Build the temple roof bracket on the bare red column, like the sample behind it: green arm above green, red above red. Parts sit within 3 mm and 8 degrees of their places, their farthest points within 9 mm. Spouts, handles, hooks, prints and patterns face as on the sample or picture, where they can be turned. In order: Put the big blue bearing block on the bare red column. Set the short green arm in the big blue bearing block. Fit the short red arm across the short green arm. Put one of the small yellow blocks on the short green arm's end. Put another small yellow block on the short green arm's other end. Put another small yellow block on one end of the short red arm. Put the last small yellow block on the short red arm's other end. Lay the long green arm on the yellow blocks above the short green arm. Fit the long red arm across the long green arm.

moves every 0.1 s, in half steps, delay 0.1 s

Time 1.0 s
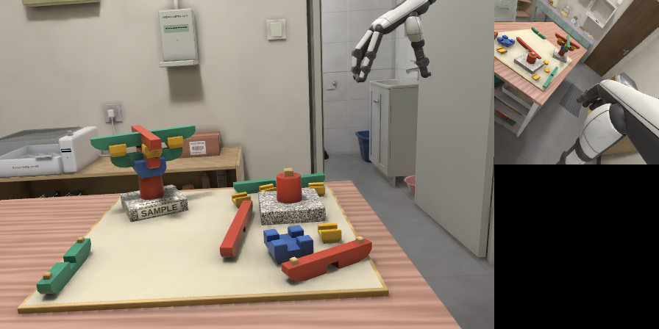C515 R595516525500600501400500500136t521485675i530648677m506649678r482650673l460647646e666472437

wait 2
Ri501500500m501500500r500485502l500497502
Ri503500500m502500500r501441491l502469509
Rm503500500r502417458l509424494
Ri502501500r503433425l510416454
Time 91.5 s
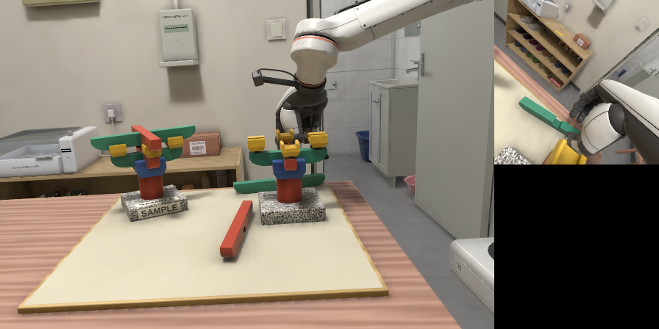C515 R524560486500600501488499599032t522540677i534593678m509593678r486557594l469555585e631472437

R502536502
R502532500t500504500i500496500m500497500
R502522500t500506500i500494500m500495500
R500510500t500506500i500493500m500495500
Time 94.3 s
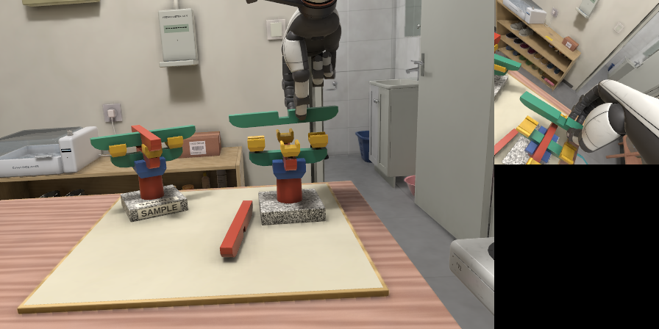C515 R525526455499600501501499600013t521549676i533583678m509584677r485560579l469560572e632472436

R503510471
R502506487
hold
hold
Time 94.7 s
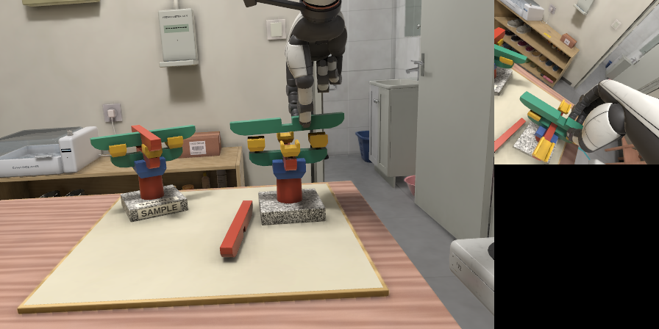C515 R525527447499600501503499600013t521549676i533583678m509584677r485560579l469560572e630472435

hold
hold
R502500500500502502500
R502502500501504504500
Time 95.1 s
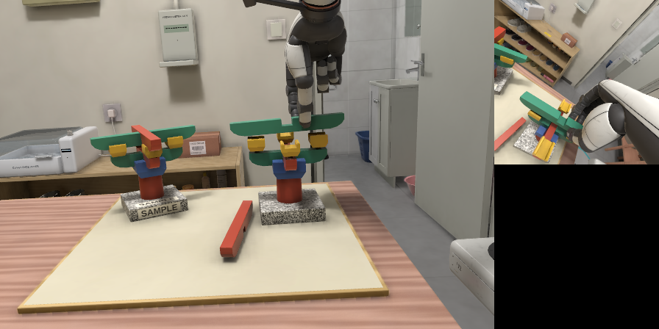C515 R525528447499600500503500600013t521549676i533583678m509584677r485560579l469560572e630472435

R502504500
R502506500502502502500
R500508502
R500508502t504528490r500501500
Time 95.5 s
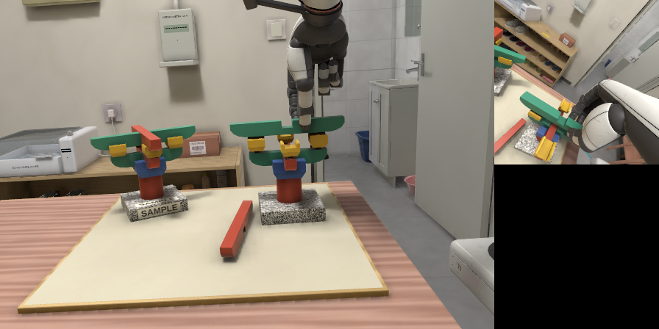C515 R525529447498600502505498600013t521549676i533583678m509584677r485560579l469560572e630472435

R502508502
R502506500
R502504500
hold
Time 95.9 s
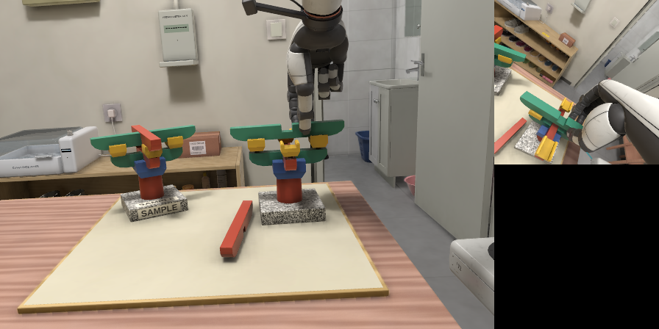C515 R525531447498600502506498600013t521549676i533583678m509584677r486561580l469560572e630472435

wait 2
R500500502
R500502502t503522493i498488496m499490496
Rt501507498i499496499m500497499
R502500500t500499500i500501500m500501500
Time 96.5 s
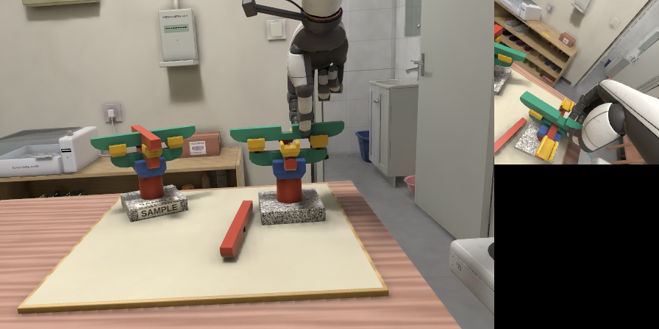C515 R525531447498600502506498600013t521549676i533583678m509584677r486561580l469560572e630472435

R502500500t500499500i500501500m500501500
Rt500499500i500502500m500502500
Rt500498500i500502500m500502500
Rt500495500i500506500m500506500r500499502l500499502
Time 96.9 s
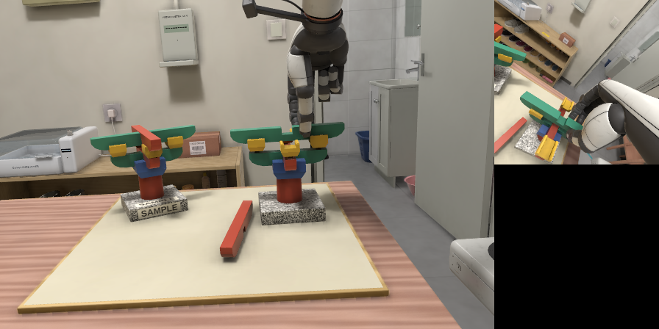C515 R525532447498600502506498600018t521546677i533586679m509586678r486561580l469560572e630472435

R500498502r500496505
R500494502t500499500i500502500m500501500r500497509l501497507
R500486500t500497500i500503499m500502500r500500506l501499504
R500476500500498502500m500502500r500500504l501498507
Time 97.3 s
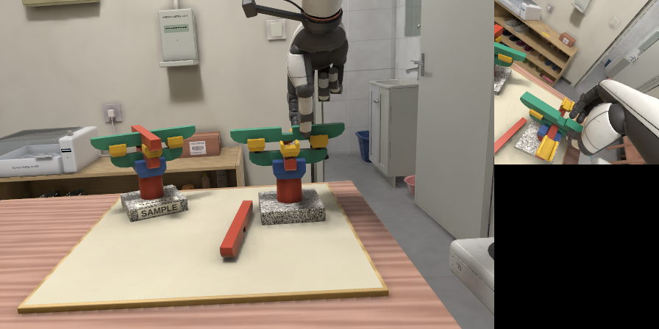C515 R525531447498600502506498600027t521542677i533591679m509591678r486557585l469558576e630472435

R495468497500490500500r500500503l501499506
R488466492500482500500r500500503l501498504
R479478485500474500500r500500503l501500502
R473492482498468500500r500500503
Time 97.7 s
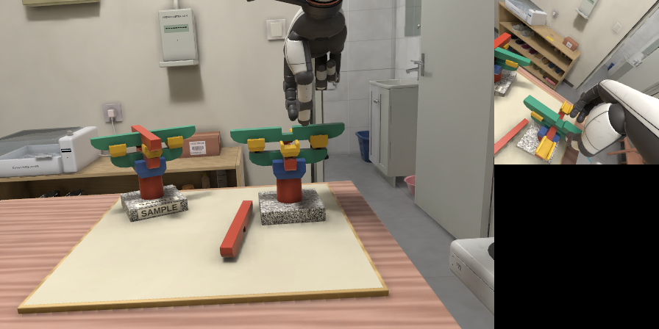C515 R524525446497600502499498600032t521540677i533594678m509593678r486558591l470555583e631472435

R470498481498464500500l500500501
R470500479498462500500
R472500478498462500500
R470498479498460502500
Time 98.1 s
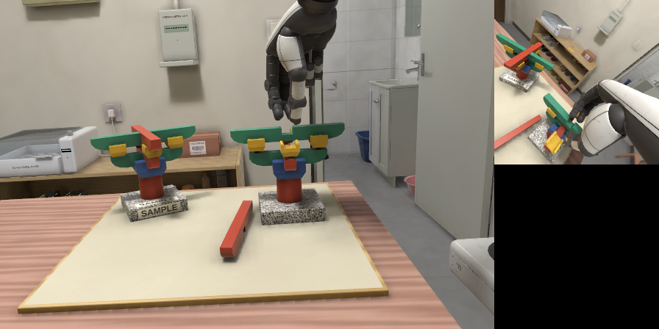C515 R517524442498600501473499596032t521539677i533594678m509593678r486557593l470555585e632472435

R470498481498462502500
R472498480498462502500
R470498479500462502500
R470498481500462502500
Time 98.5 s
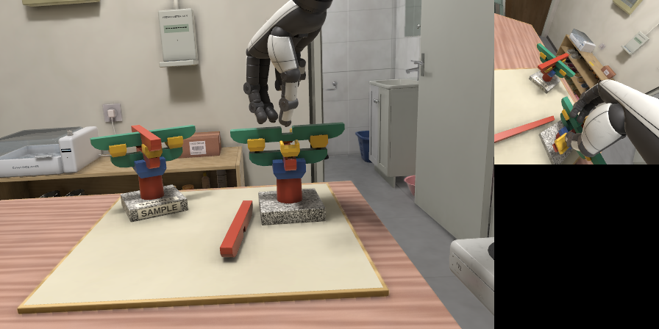C515 R511524437499600500446500584032t521539677i533594678m509593678r486557593l470555585e633472436

R470500481498462502500
R470500481498462502500
R472502480498462502500
R472510480498462502500
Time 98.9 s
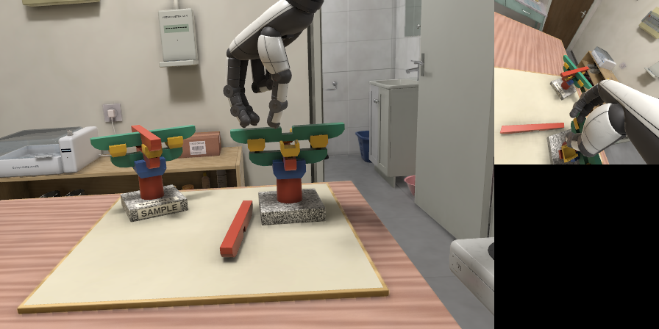C515 R504524432500600501424500565032t521539677i533594678m509593678r486557593l470555585e632472436

R472528480498462502500
R470548481498464502500
R473568482498464502500
R473580482498466502500
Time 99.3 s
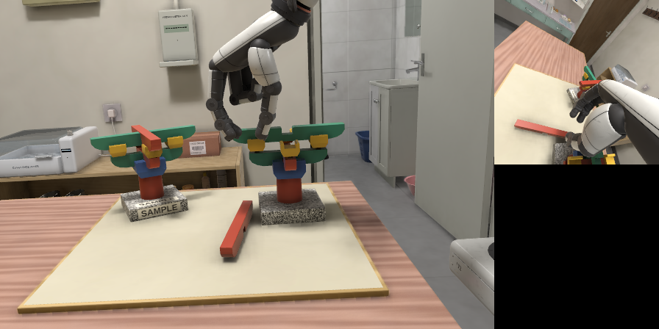C515 R497530428500600501409500541032t521539677i533594678m509593678r486557593l470555585e631472435

R480586487498472502500
R486586490498480502500
R493578495498490502500
R500568498498496502500
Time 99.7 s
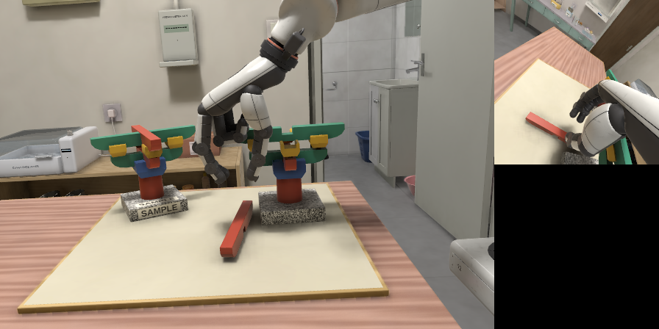C515 R492548424501600501402501520032t521539677i533594678m509593678r486557594l470555585e627472435

R502548502
R502528502
R502512502
hold
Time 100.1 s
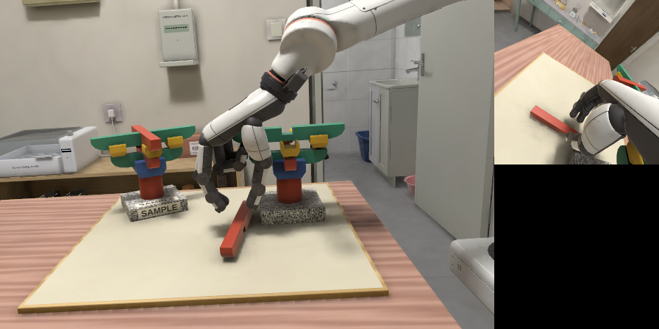C515 R491559424500600501402500518032t521539677i533594678m509593678r486557594l470555585e625472435

hold
hold
hold
R502514502
R502528502
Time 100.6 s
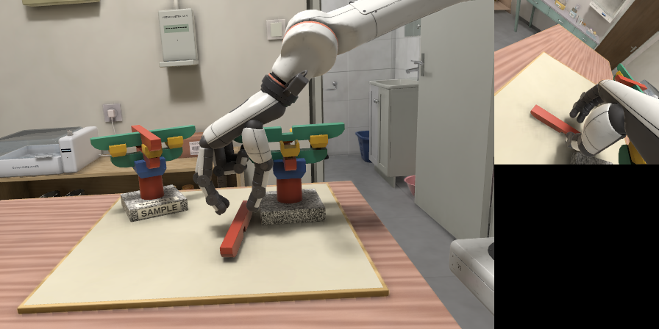C515 R492560424500600501402500518032t521539677i533594678m509593678r486557594l470555585e625472435

R502536500
R502532500t500503500i500499500m500497500
R502522502t500505500i500496500m500495500
R502510502t500505500m500495500
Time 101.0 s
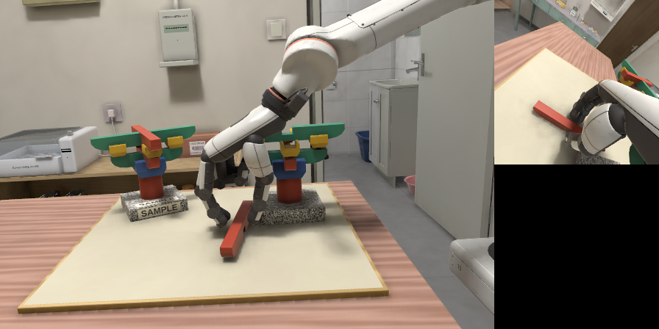C515 R492567424500600501402500518031t521540677i533593678m509592678r486557594l470555585e623473435

Rt500504500i500496500m500495500
Rt500504500i500496500m500495500
Rt500504500i500496500m500495500
Rt500501500i500496500m500499500
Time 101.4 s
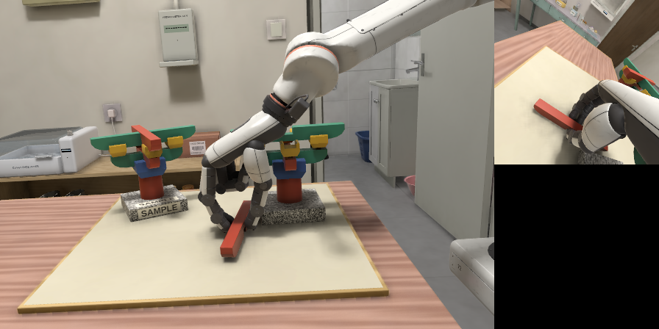C515 R492568424500600501402500518019t521546677i533588678m509586678r486557594l470555585e623473435

R500500502t500499500i500496501
Ri500496500
Rt500506498i500500499m500497499
Rt501514496i499498498m500494498r500500497l501501497
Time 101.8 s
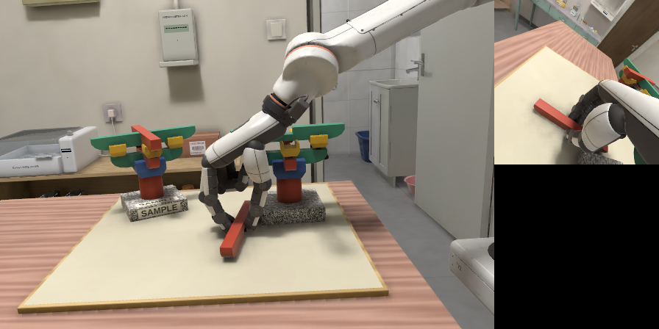C515 R491568424500600501402500518018t521545677i534584679m509585678r486557594l470555585e622473435

R502494500t502520494i499494497m500491496r500500496l501501496
R502486498i499492497m499491496r500500496
R491470483m499490496r500500496l501501496
R474454456r500500496
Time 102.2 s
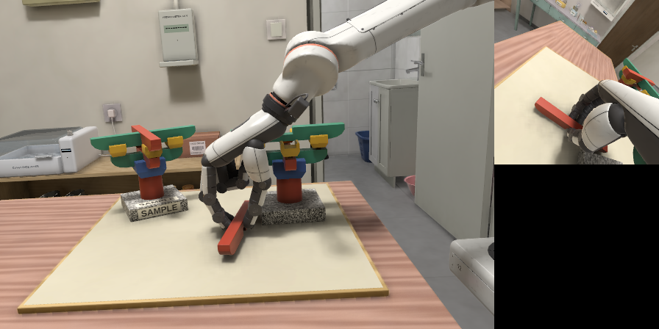C515 R491567424500600501402500518014t522549676i534585677m509584678r486557590l470556581e623473435

R468440447r500501496l501501497
R479432461r500501496l500501497
R491428483
R499424496r499501496l500501497
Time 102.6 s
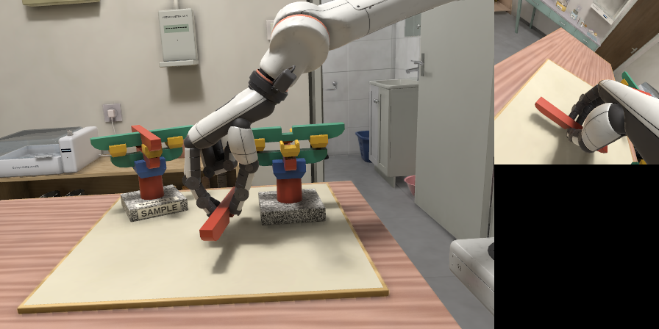C515 R486556415500600501402500518014t522548676i534584677m509584678r486558585l470558577e619473433

R502426500
R502426502r499501497l500501497
R502428502500498498500
R502426502r500502498
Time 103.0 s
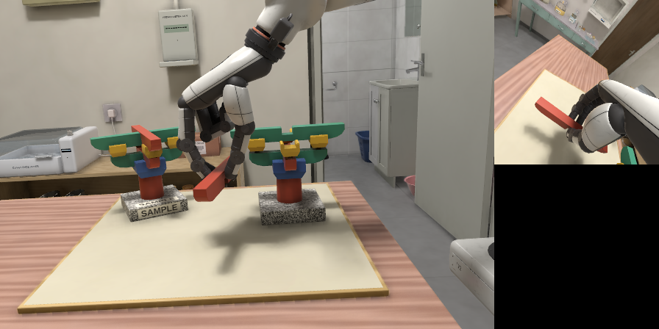C515 R486540414500600501402500519014t522548676i534584677m509584678r486559581l469559573e621473433

R507430507
R515434518500498500500
R530444533500496500500
R545460547500494500500
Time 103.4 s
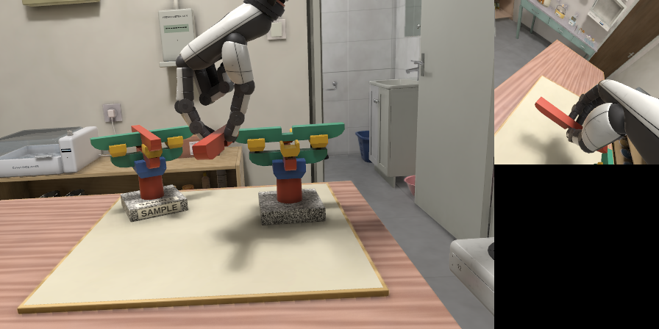C515 R487525416500600501401500517014t522548676i534584677m509584678r486560579l469559572e621473434

R557478561500492500500
R569490573500492500500
R577496580500492500500
R577500580500490500500
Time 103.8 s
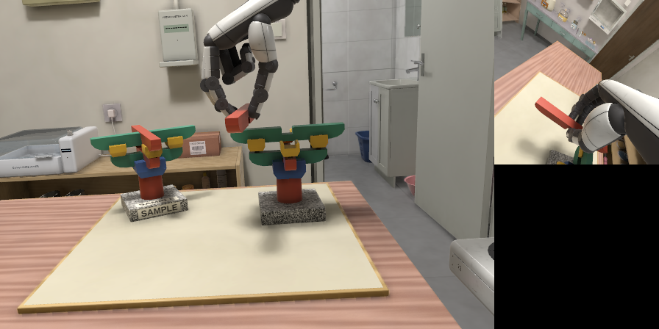C515 R499520428500600501401500512014t522548676i534584677m509584678r486560579l469559572e634472436

R567508572500492498500
R555516560500494498500
R540516544502494498500
R525512528
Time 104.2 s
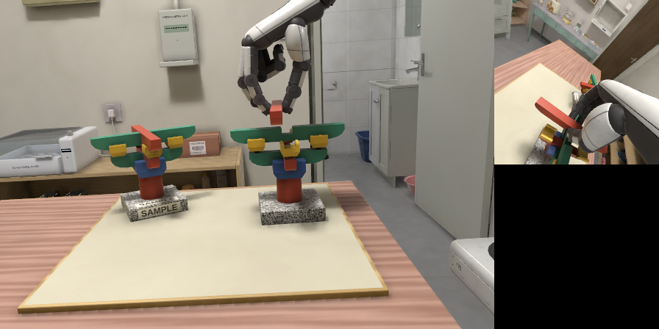C515 R514521443499600500400499505014t522548676i534584677m509584678r486560579l469559572e649472435

R513508514
R505504505
R502500502
hold
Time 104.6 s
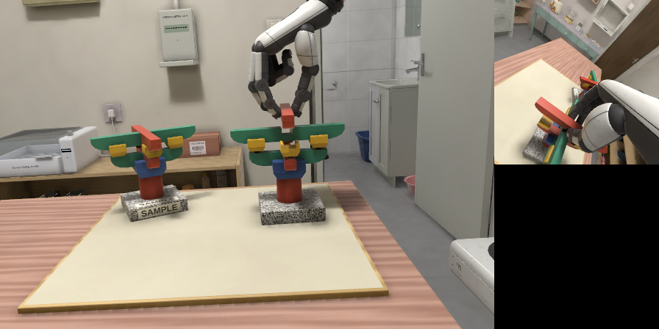C515 R518523447500600500400500504014t522548676i534584677m509584678r486560579l469559572e651473434

hold
R500500500502496500500
R502502500502494502500
R502504500500494502500
R502504500
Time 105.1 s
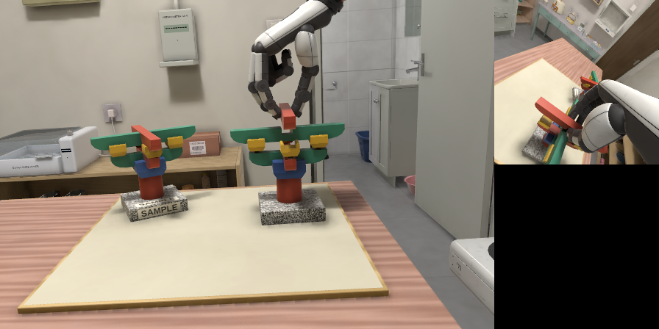C515 R518524447500600502400500501014t522548676i534584677m509584678r486560579l469559572e651473434

R500506500
R500508500
R502508500
R502508500
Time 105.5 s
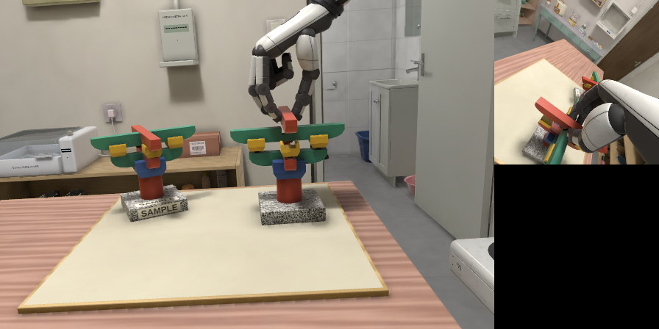C515 R517525447499600501400499500014t522548676i534584677m509584678r486560579l469559572e652473434

R502508502
R500508502
R500506500
R500504500
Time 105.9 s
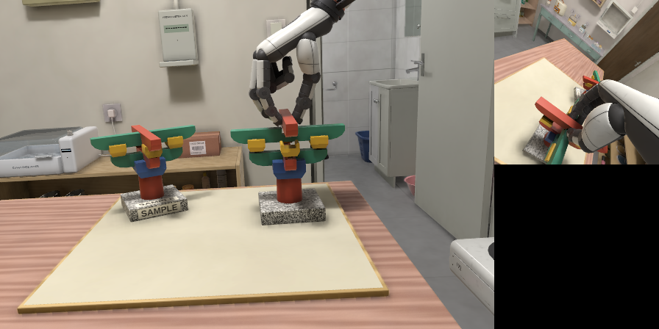C515 R518527447499600501400499500014t522548676i534584677m509584678r486560579l469559572e652473434

hold
hold
R502502500500500502500
R502504500501500504500
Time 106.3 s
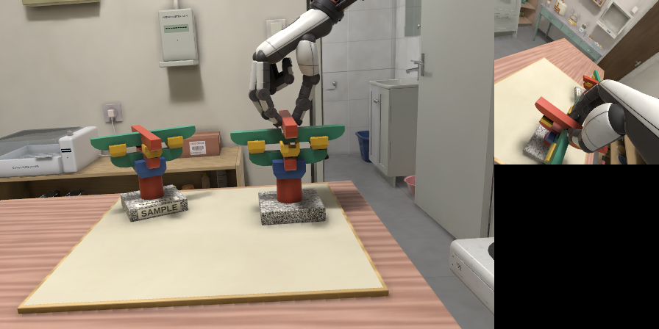C515 R518527447499600501400499500014t522548676i534584677m509584678r486560579l469559572e652473434

R502506500
R502508502
hold
hold
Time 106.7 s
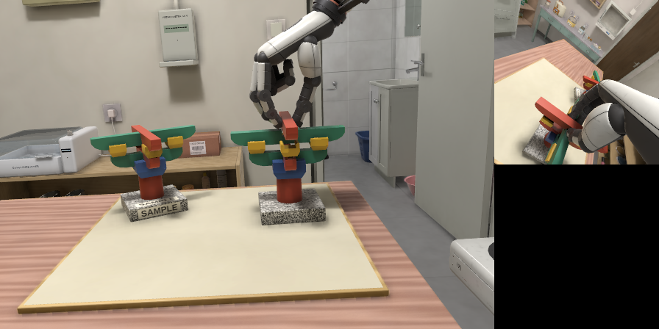C515 R518528447498600502400498500014t522549676i534584677m509584678r486560579l469559572e653473433

R500502500
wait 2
R500504500
R498506500
R498508500
R498510500
hold
R500510502500500502500
hold
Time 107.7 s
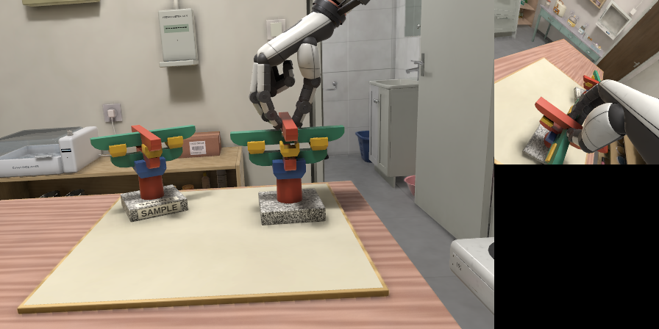C515 R518529447498600502400498500014t522548676i534584677m509584678r486560579l469559572e653473434

Rt500516495m499490495
R498512500t501520494i498490497m499488494
Rt502527491i498487496m499485493
Rt502528490
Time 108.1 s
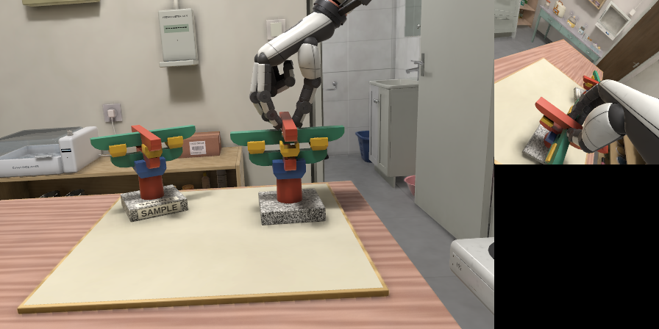C515 R518529447497600501400497500014t521549676i533584677m508583677r486560579l469559572e653473433

R498516502m499485493
R500518502i497487495
R500522502
Rt503530489m500486493
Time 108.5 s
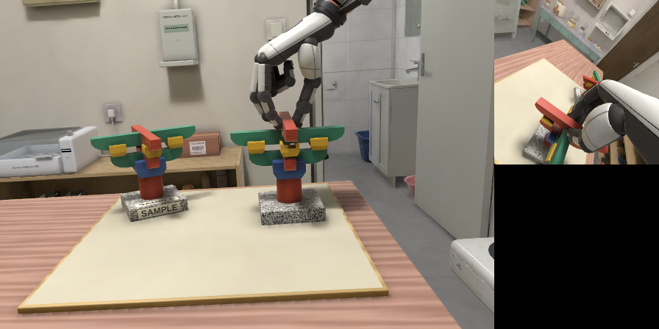C515 R518529447497600501400497500013t521549676i533584677m508583677r486560579l469559572e653473433

R498524502
hold
hold
R498516500
R500510500
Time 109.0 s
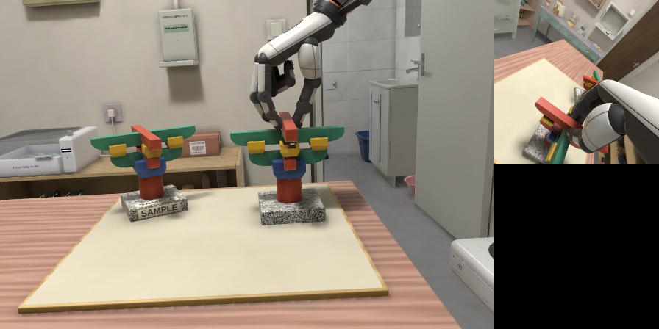C515 R518529447497600501400497500013t521549676i533585677m509584677r486560579l469559572e653473433

R500504500
R502500502t502522493i499490497m499489496
Rt501507498i500497499m500496499
Rt500499500i500501500m500501500
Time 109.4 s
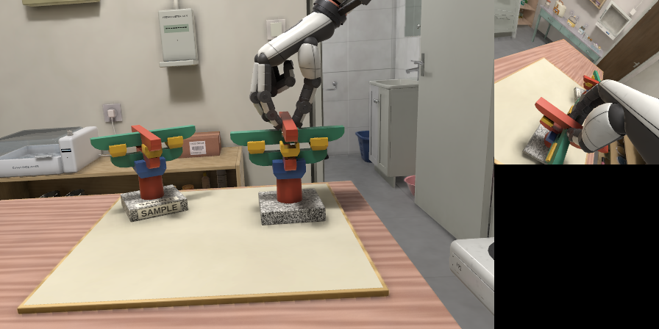C515 R518529447497600502400497500013t521549676i533585677m509584678r486560579l469559572e654473433

R500500500t500499500
Rt500498500i499501500m500501499
R500498500t500498500i500502500m500502500
R500496502t500495500i500505500m500506500r500499502l500499502
